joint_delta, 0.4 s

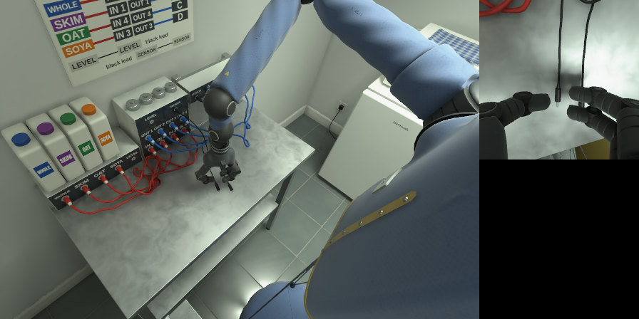R joints 101 25 -127 120 -57 -7 -56, 592 -89 46, 0 0 -100, -55 -83 0, 24, tips 0 -24 158, 15 23 160, -15 22 160. Torso joints 798. Base. Camera 244 391 898, 31 -55 -77, -80 -59 10

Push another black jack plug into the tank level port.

R465512522484482484451499t500500500i500500500m500501500 B500500500
